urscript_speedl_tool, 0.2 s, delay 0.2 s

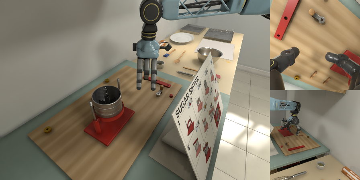R 57 373 570, 0 100 -1, -6 -1 -100, 61, tips 0 -51 175, 30 124 158, 0 34 161, -30 124 157. Camera 510, 1 64 77, 100 -1 0

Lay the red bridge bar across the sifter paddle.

speedl(in_tool([0.069, -0.135, 0.055, 0.02, 0.02, 0.72]), a=5)
rq_move(186)
set_thumb([0.000, 0.027, -0.003])
set_index([0.000, 0.000, 0.000])
set_middle([0.000, -0.009, -0.005])
set_ring([0.000, 0.000, 0.000])
